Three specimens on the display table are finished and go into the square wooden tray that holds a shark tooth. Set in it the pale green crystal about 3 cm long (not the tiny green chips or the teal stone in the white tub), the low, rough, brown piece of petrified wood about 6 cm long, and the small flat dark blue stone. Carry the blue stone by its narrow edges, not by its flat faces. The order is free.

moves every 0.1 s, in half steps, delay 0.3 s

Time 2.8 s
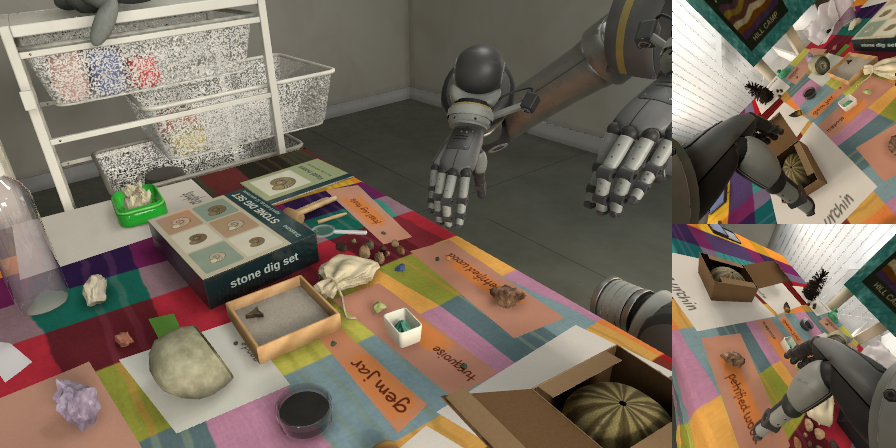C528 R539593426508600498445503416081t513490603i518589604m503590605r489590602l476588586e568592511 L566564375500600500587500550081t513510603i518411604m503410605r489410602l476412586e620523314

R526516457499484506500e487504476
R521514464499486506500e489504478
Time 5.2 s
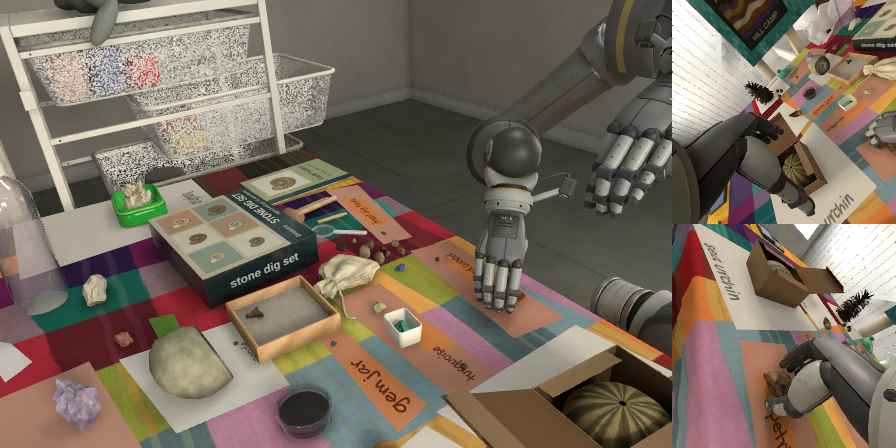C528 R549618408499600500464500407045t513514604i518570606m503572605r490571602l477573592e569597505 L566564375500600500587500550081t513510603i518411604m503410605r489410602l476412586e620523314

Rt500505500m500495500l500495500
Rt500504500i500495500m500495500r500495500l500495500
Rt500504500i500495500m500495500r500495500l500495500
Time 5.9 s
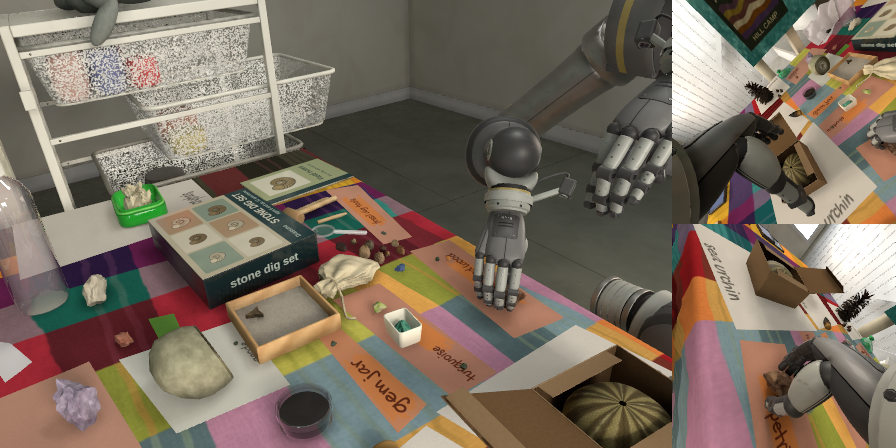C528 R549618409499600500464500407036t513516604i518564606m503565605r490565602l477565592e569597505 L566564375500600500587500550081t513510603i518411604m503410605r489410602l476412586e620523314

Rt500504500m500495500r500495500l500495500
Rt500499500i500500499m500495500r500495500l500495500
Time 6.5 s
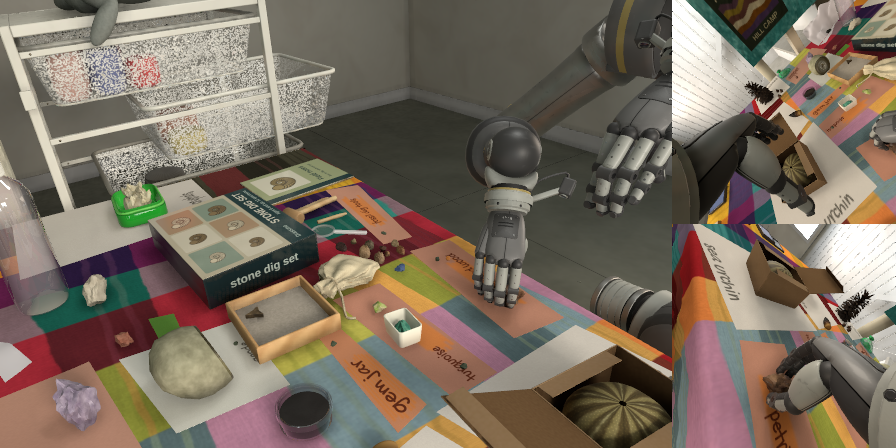C528 R549618409499600500464500407025t513519605i518557606m504556606r490556602l477556592e569597505 L566564375500600500587500550081t513510603i518411604m503410605r489410602l476412586e620523314

R500488500i500495499m500498499
R500476500i500494499m500497499r500497499
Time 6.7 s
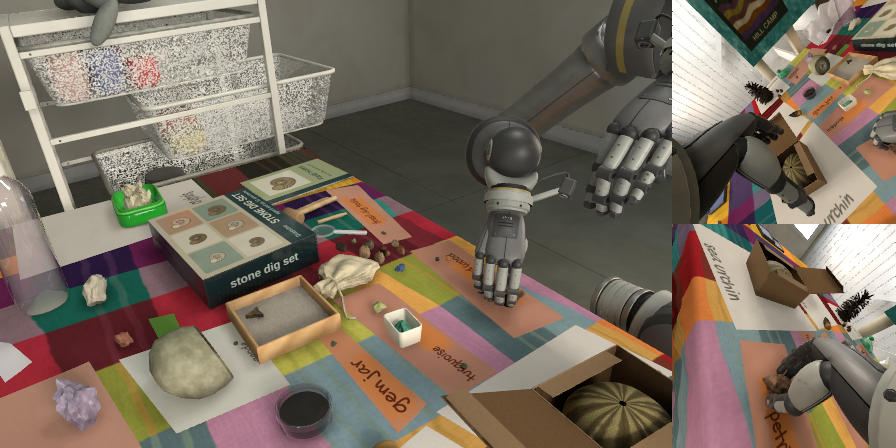C528 R549618409499600500464500407025t513518605i518557605m503555606r490553602l477553592e569597505 L566564375500600500587500550081t513510603i518411604m503410605r489410602l476412586e620523314

R496456499500498500500t500509498
R486442500
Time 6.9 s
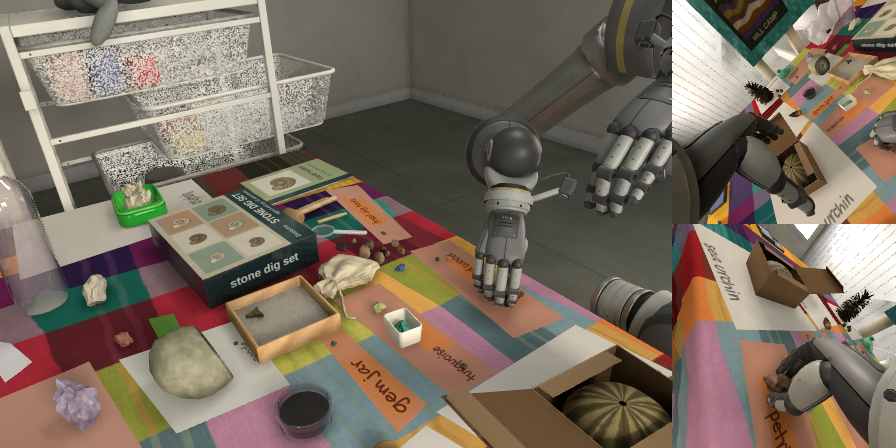C528 R549618409499600500464500407023t513520604i518556605m503556605r490551603l477551592e569597505 L566564375500600500587500550081t513510603i518411604m503410605r489410602l476412586e620523314

R460442501500496500500t500511497i499493498m500497499
R429450501500496500500t500513497
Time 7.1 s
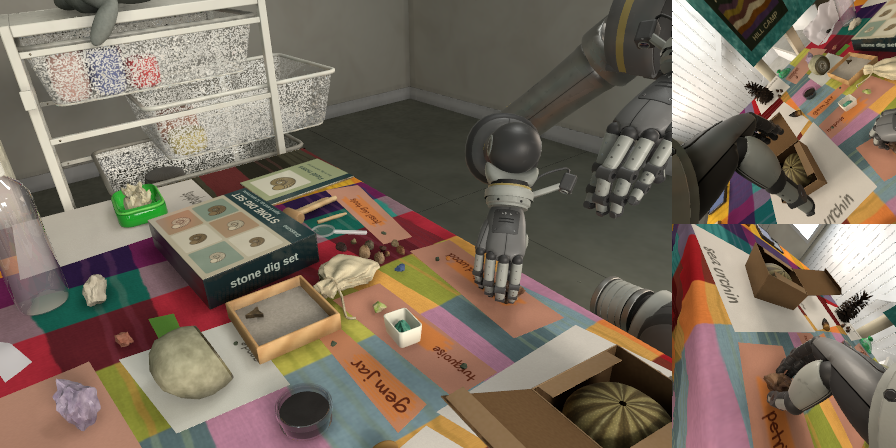C528 R549616409500600500464500407022t513521604i518556605m503556605r489551603l477551592e568597504 L566564375500600500587500550081t513510603i518411604m503410605r489410602l476412586e620523314

R409470502500494500500i499492498m500496499
R399490503500494500500
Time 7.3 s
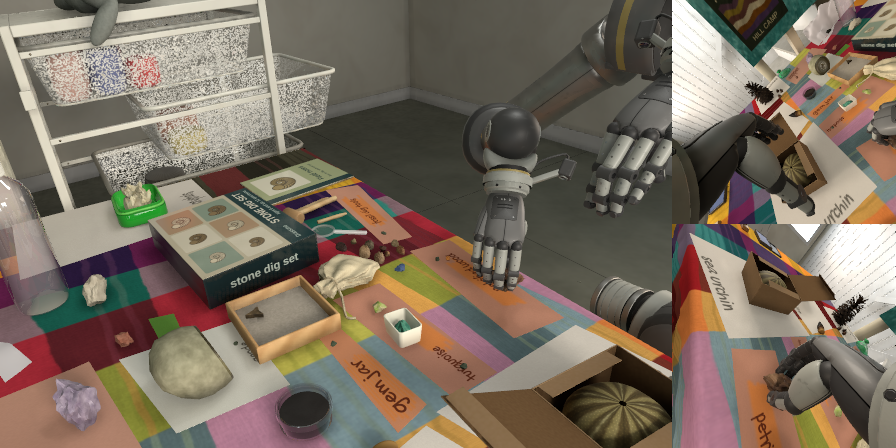C528 R548610409499600500465500406022t513521604i518555605m503556605r489551603l477551592e565595503 L566564375500600500587500550081t513510603i518411604m503410605r489410602l476412586e620523314

R397498505500496500500r501497499
R397500503500496500500
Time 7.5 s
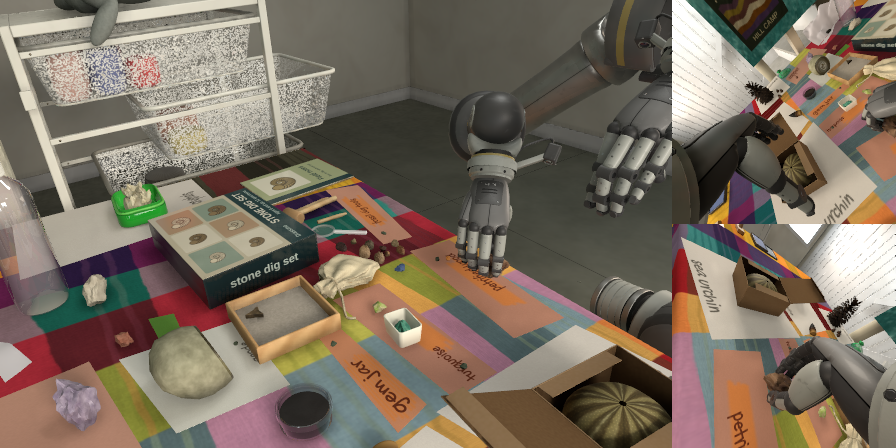C528 R541604409499600500467500406021t513521604i518555605m503556605r489551602l477551592e561592501 L566564375500600500587500550081t513510603i518411604m503410605r489410602l476412586e620523314

R397500503500494500500
R397500503500494500500
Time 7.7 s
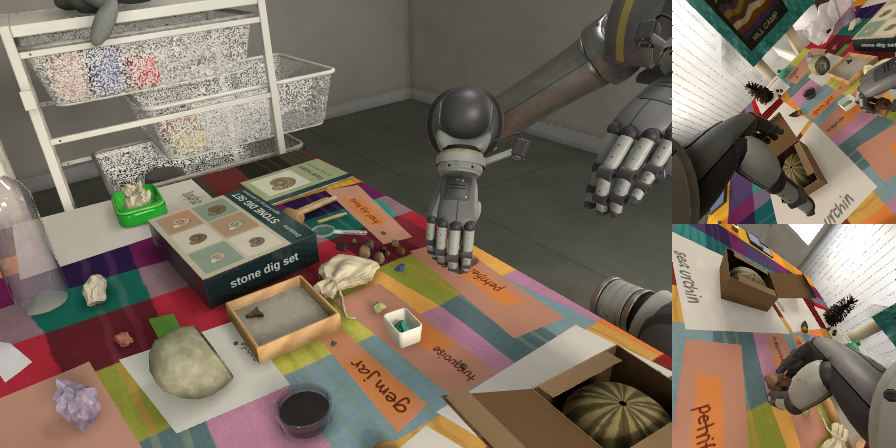C528 R530603409500600500469500405021t513521604i518555605m503555605r489551602l477551592e558589500 L566564375500600500587500550081t513510603i518411604m503410605r489410602l476412586e620523314

R397498503500494502500
R397498503500494502500
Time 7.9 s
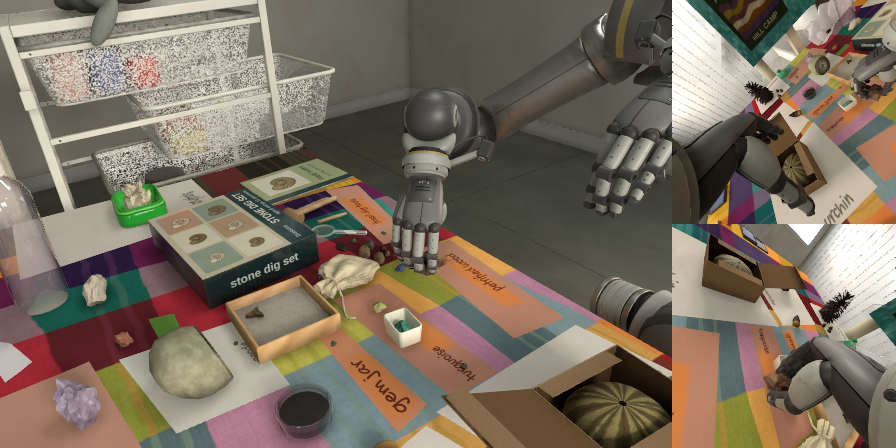C528 R518603409500600500471500404021t513521604i518555605m503555605r489551602l477551592e555587497 L566564375500600500587500550081t513510603i518411604m503410605r489410602l476412586e620523314

R397500503
R397502503500496500500
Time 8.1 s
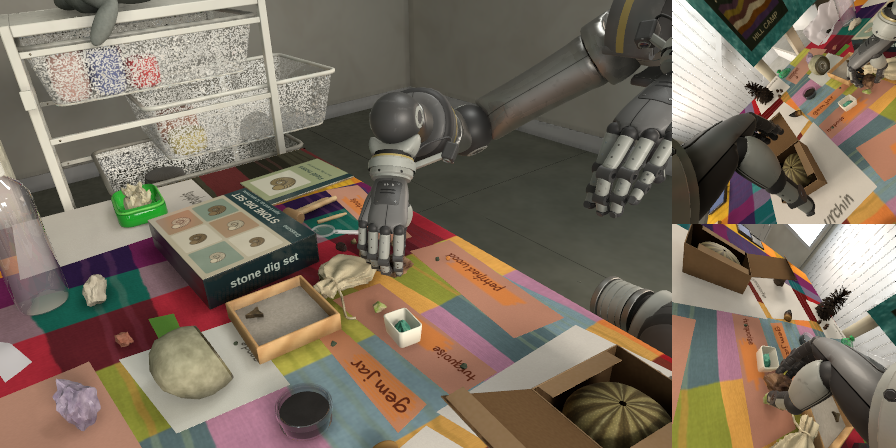C528 R507603410500600500473500404021t513521604i518555605m503555605r490551602l477551592e552585493 L566564375500600500587500550081t513510603i518411604m503410605r489410602l476412586e620523314

R407504502500496500500
R421510502500496502500
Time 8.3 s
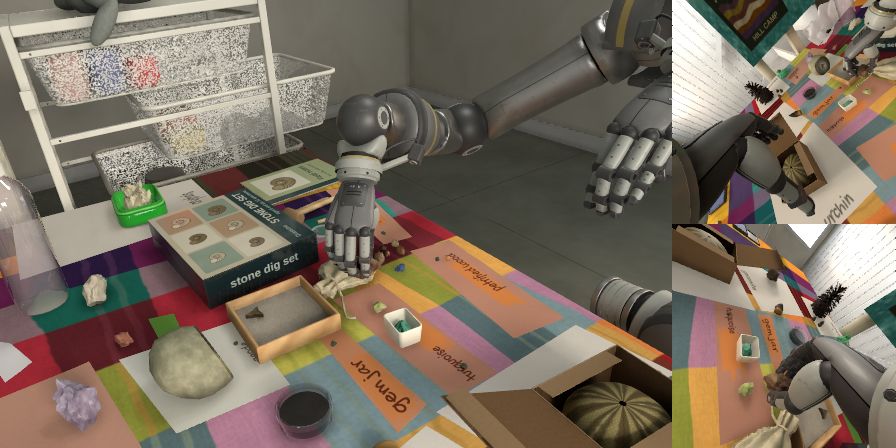C528 R496602410500600500475500403021t513521605i518555605m503555605r490551602l477551592e548583488 L566564375500600500587500550081t513510603i518411604m503410605r489410602l476412586e620523314

R445520503
R469524502502498502500
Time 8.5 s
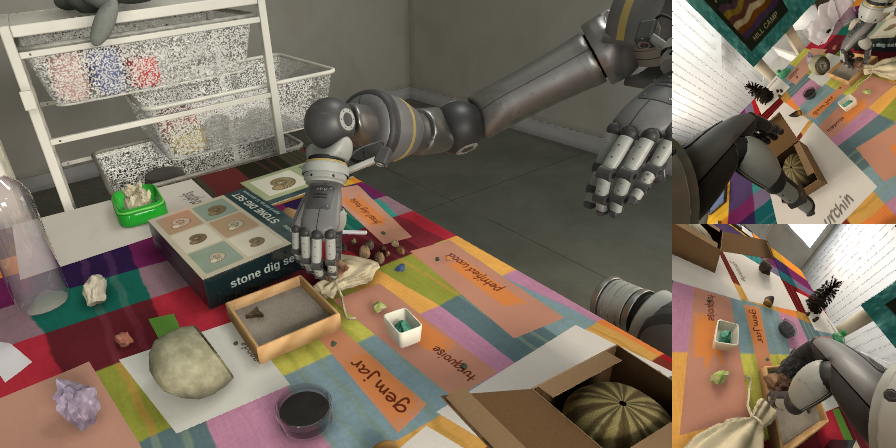C528 R485603410500600500477500403021t513521605i518555605m503555605r490551602l477551592e545579482 L566564375500600500587500550081t513510603i518411604m503410605r489410602l476412586e620523314

R488518500
hold
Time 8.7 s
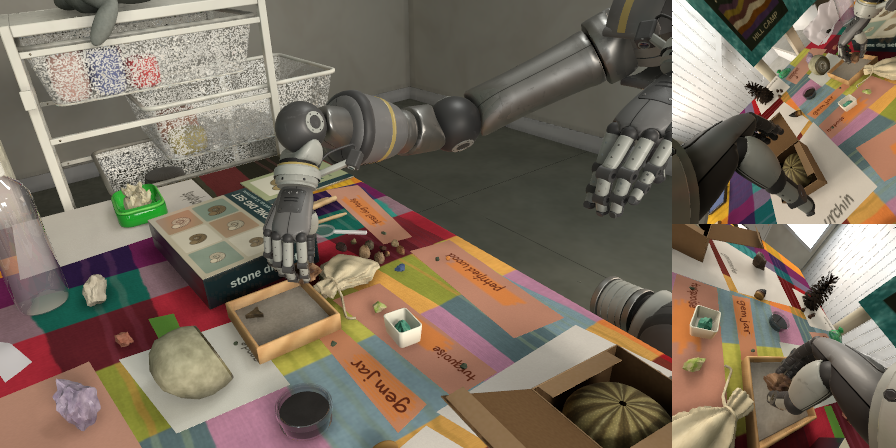C528 R476603410500600499479499402021t513521604i518555605m503555605r490551602l477551592e542576475 L566564375500600500587500550081t513510603i518411604m503410605r489410602l476412586e620523314

hold
hold
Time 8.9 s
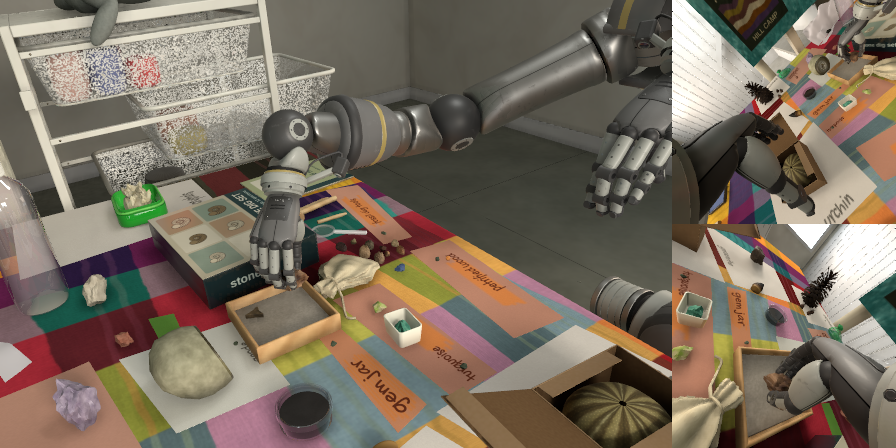C528 R472606410500600500479500402021t513521605i518555605m503555605r490551602l477551592e541574472 L566564375500600500587500550081t513510603i518411604m503410605r489410602l476412586e620523314

R502512500500502500500
R502524500
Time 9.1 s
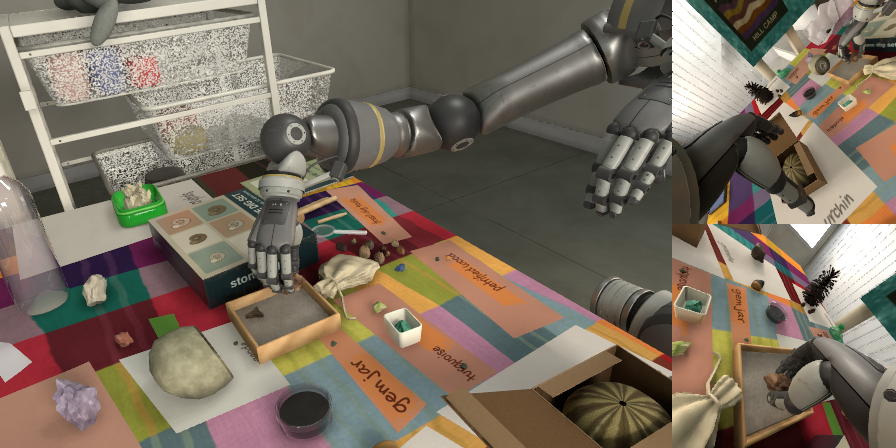C528 R472607410499600500480500402021t513521605i518555605m503555605r490551602l477551592e541574472 L566564375500600500587500550081t513510603i518411604m503410605r489410602l476412586e620523314

R502530500500502500500
R502530500500502500500
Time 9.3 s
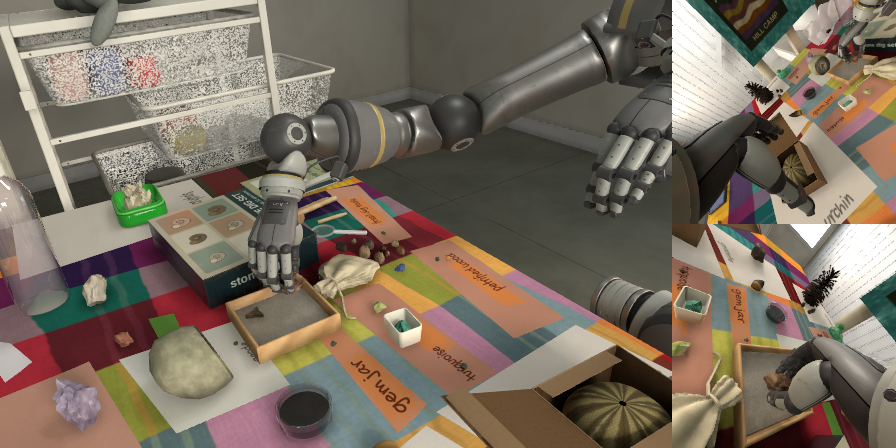C528 R472607410499600500479500402021t513521604i518555605m503555605r490551602l477551592e541574472 L566564375500600500587500550081t513510603i518411604m503410605r489410602l476412586e620523314

R502524500
R500516500t499513497
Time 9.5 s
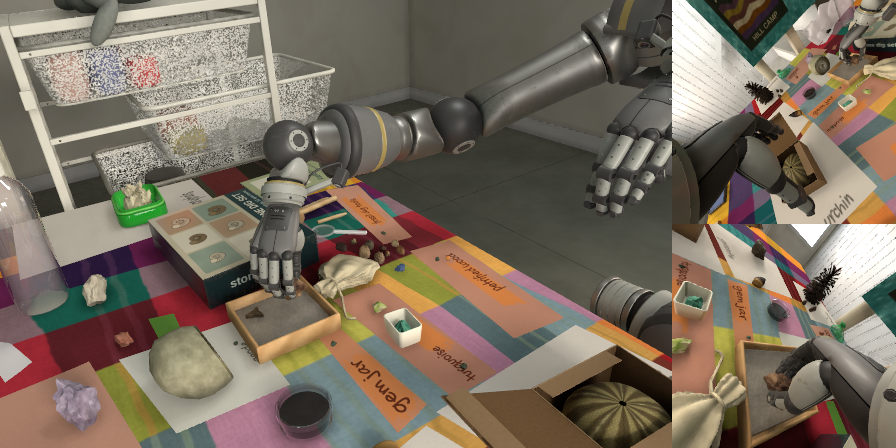C528 R472610410499600500479500402021t513521604i518555605m503555605r490551602l477551592e541575472 L566564375500600500587500550081t513510603i518411604m503410605r489410602l476412586e620523314

R500508500
hold
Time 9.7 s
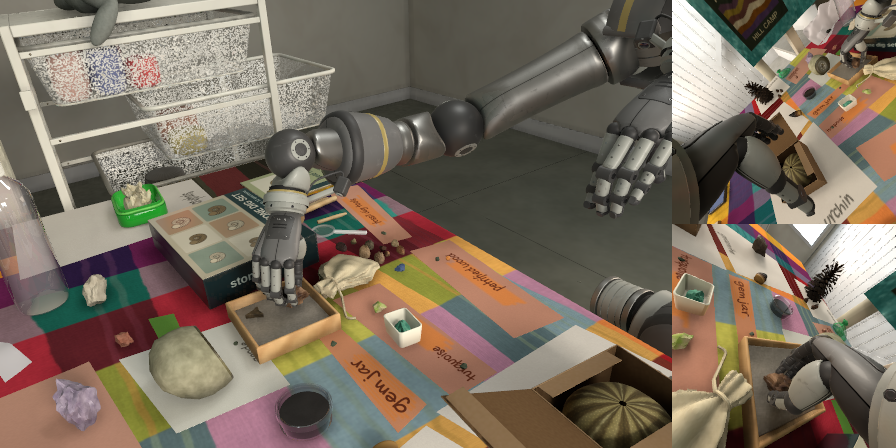C528 R472614410499600500478500402021t513521605i518555605m503555605r490551602l477551592e542577472 L566564375500600500587500550081t513510603i518411604m503410605r489410602l476412586e620523314

hold
Rt499507499i500496499m500498500r500498499
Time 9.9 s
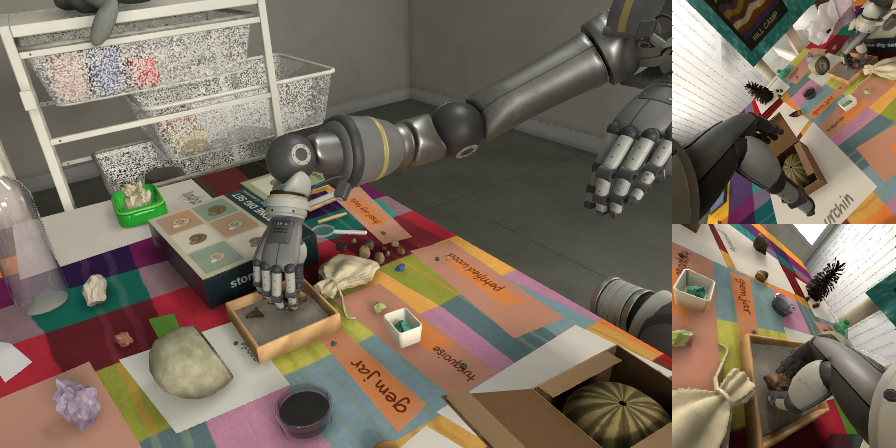C528 R472615410499600500478500402021t513521605i518555605m503555605r490551602l477551592e542577471 L566564375500600500587500550081t513510603i518411604m503410605r489410602l476412586e620523314

R500498502t501500500i500500501m500499500r500499500
Rt500499500i500501500m500501500r500501500l500501500
hold
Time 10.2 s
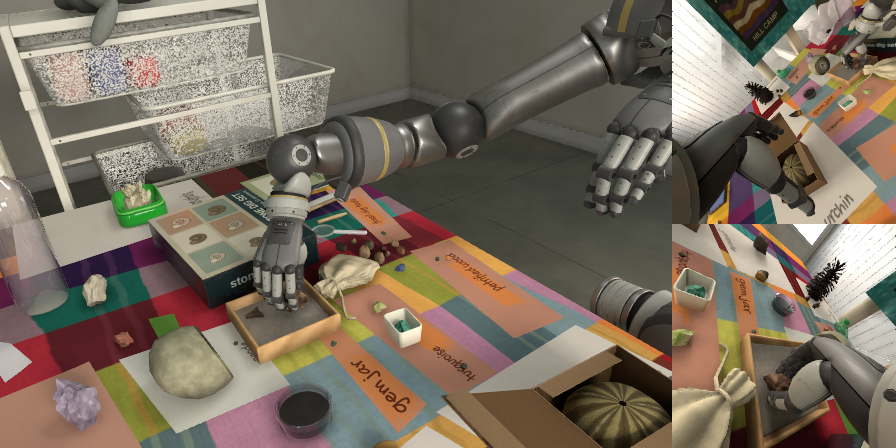C528 R472615410499600500478500402021t513521605i518555605m503555605r490551602l477551592e542578471 L566564375500600500587500550081t513510603i518411604m503410605r489410602l476412586e620523314

Rt499500499i500501499m500502499r500502500l500502500
R500496500t500499500i500502500m500502500r500502500l500502500
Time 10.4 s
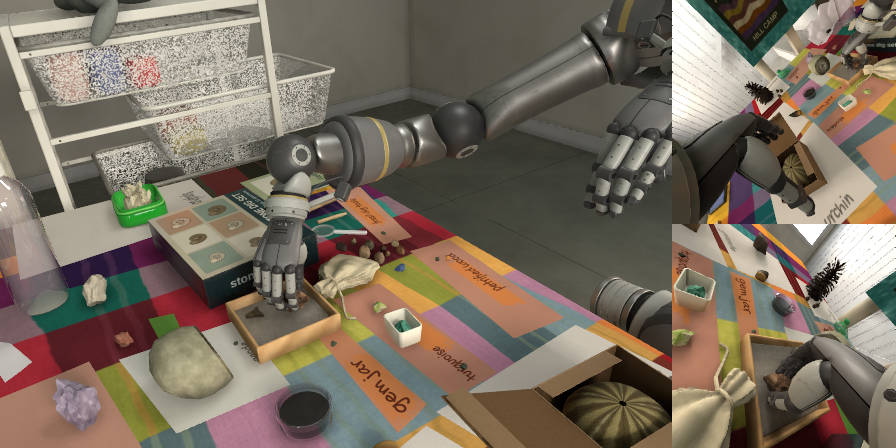C528 R472615410499600500478500402022t513520605i518555606m503555605r489551602l477551592e542578472 L566564375500600500587500550081t513510603i518411604m503410605r489410602l476412586e620523314

R500486500t500495500i500505500m500505500r500505500l500506500
R500472500500502500500t500493500i500508500m500508500r500511500l500510500
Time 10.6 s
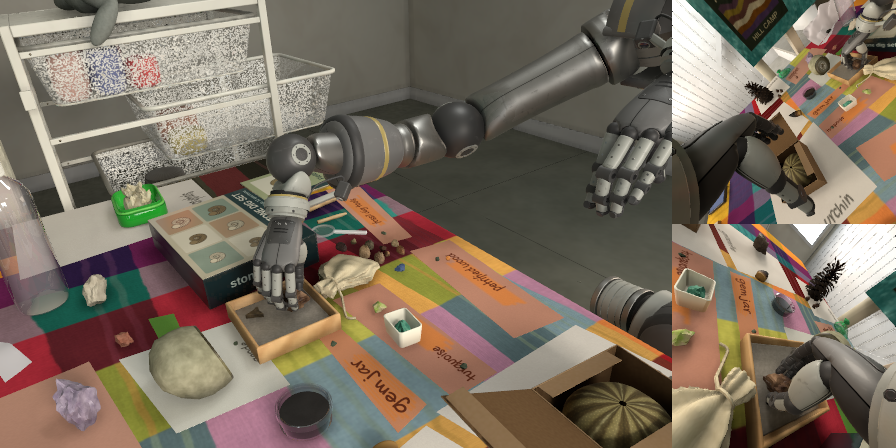C528 R472615411499600500478500402024t513519605i518556606m503556605r489552603l477552592e542577472 L566564375500600500587500550081t513510603i518411604m503410605r489410602l476412586e620523314

R502460498500506500500i500508500r500512500l500513500
R506452499500512500500t500497500
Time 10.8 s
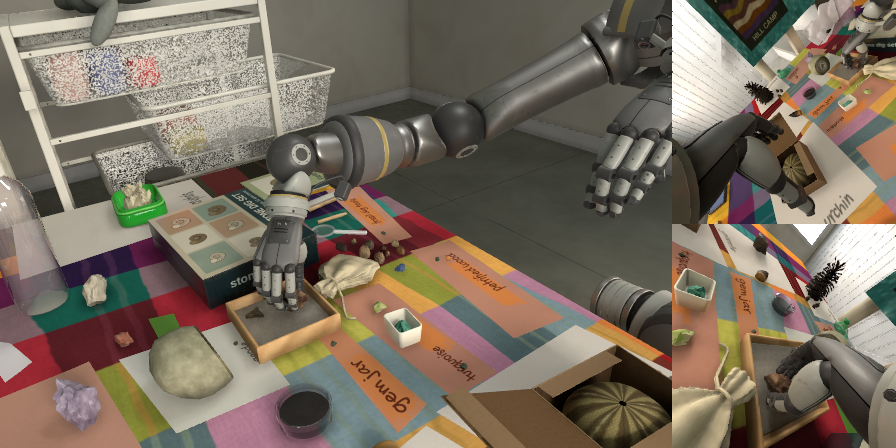C528 R472615411499600500478500402025t513519605i518556605m503557605r489552603l477553592e542577472 L566564375500600500587500550081t513510603i518411604m503410605r489410602l476412586e620523314

R514456500500522500500
R522466501500530498500
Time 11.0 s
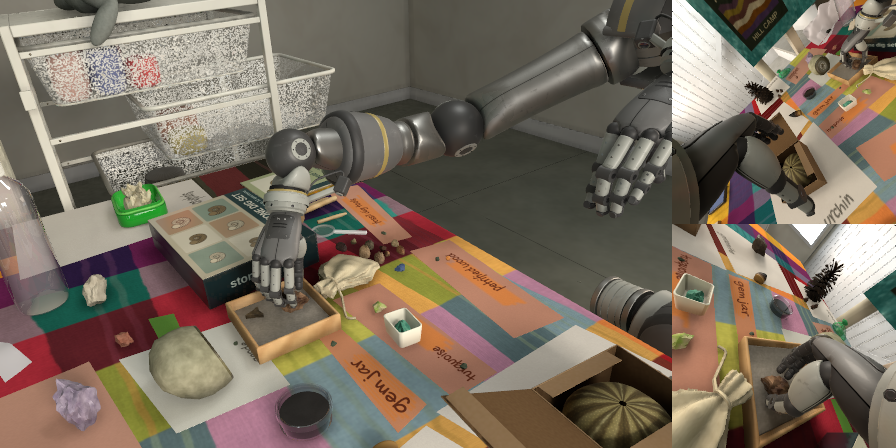C528 R472612411499600500477500403033t513515605i518561606m503561605r489557603l476558592e542577472 L566564375500600500587500550081t513510603i518411604m503410605r489410602l476412586e620523314

R533480498500534498500
R538488499500536500500
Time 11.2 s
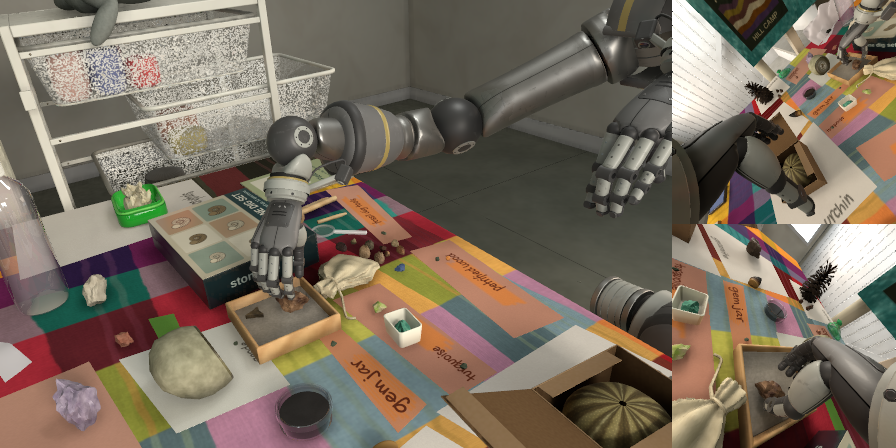C528 R473607410499600500473500404040t513513605i518565606m503565605r489565603l476566592e542576474 L566564375500600500587500550081t513510603i518411604m503410605r489410602l476412586e620523314

R541496497500536500500t500501500
R540498499498536500500
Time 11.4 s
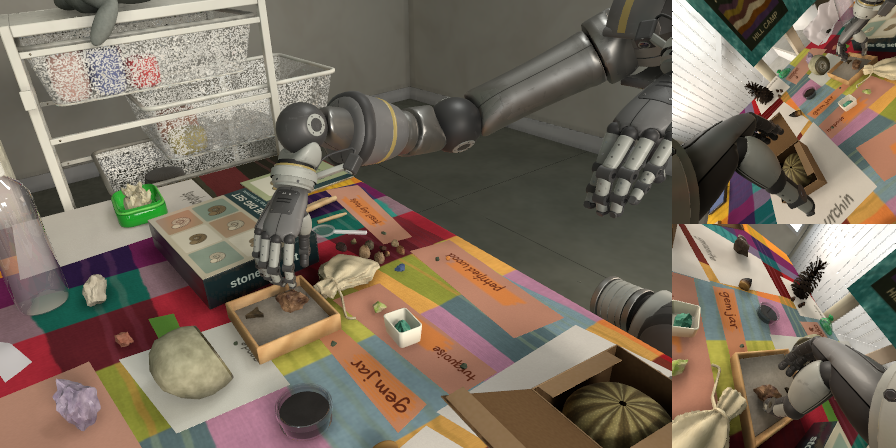C528 R475603410500600500463500407041t513512605i518566606m503565605r489566603l476567592e543577477 L566564375500600500587500550081t513510603i518411604m503410605r489410602l476412586e620523314

R543500498498536500500
R542500499500538500500e514514520
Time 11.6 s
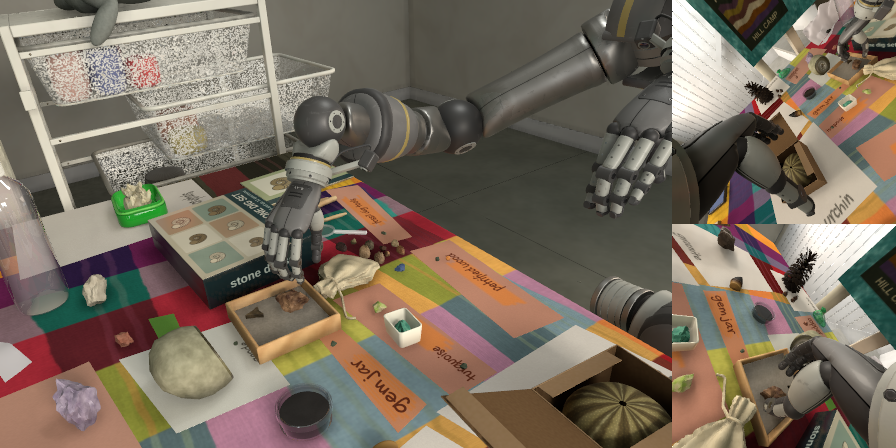C528 R479601410499600501451500413041t513512605i518566606m503565605r489566603l476567592e545580481 L566564375500600500587500550081t513510603i518411604m503410605r489410602l476412586e620523314

R541502497500536498500
R541504497500536498500
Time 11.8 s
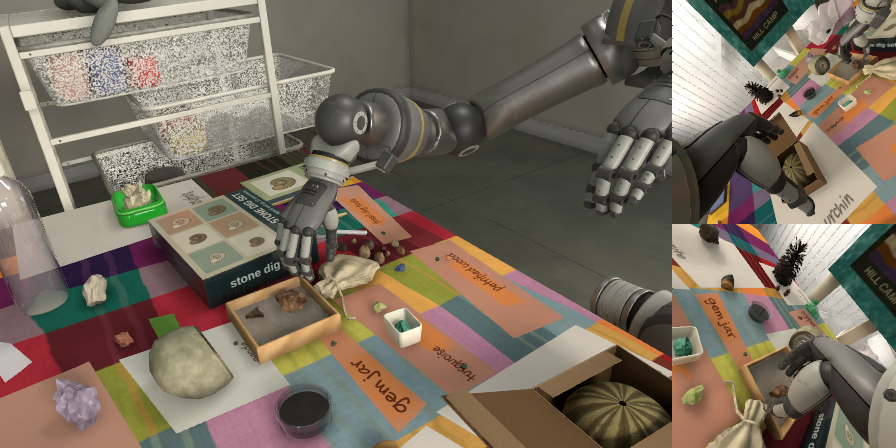C528 R484601410499600500439500421040t513513605i518566606m503565605r489566603l476567592e547582484 L566564375500600500587500550081t513510603i518411604m503410605r489410602l476412586e620523314

R541506497500536500500
R540508499500536500500
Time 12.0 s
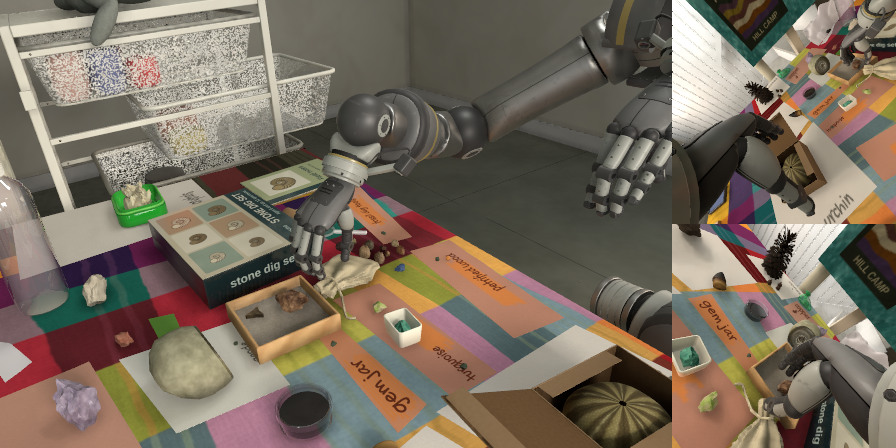C528 R488601410499600500429499430040t513513605i518566606m503565605r489566603l476567592e548584486 L566564375500600500587500550081t513510603i518411604m503410605r489410602l476412586e620523314

R536516499500536500500
R531526498500536500500
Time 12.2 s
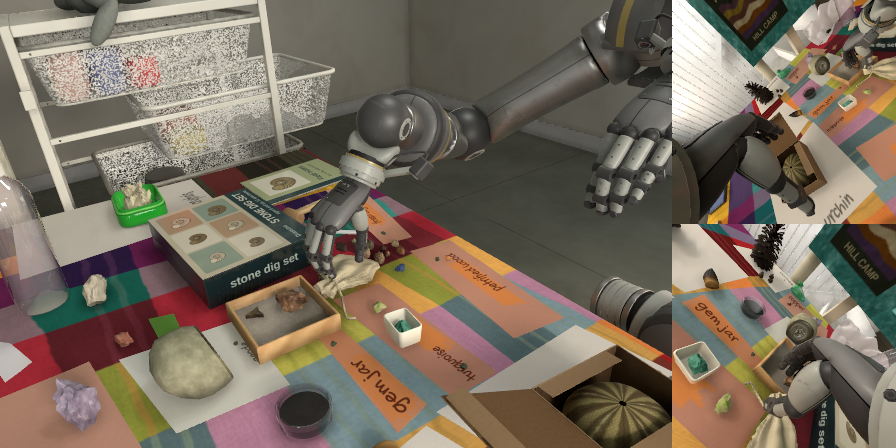C528 R493601410500600500420500440040t513513605i518566606m503565605r489566603l476567592e550586487 L566564375500600500587500550081t513510603i518411604m503410605r489410602l476412586e620523314

R518534498500536500500
R510536499500534500500
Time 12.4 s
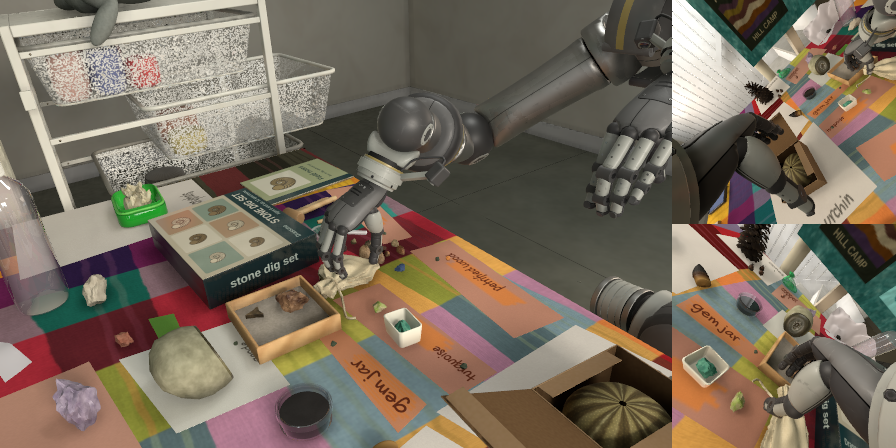C528 R497602410499600500412499452040t513513605i518566606m503565605r489566603l476567592e551588487 L566564375500600500587500550081t513510603i518411604m503410605r489410602l476412586e620523314

R502524500500520500500
hold
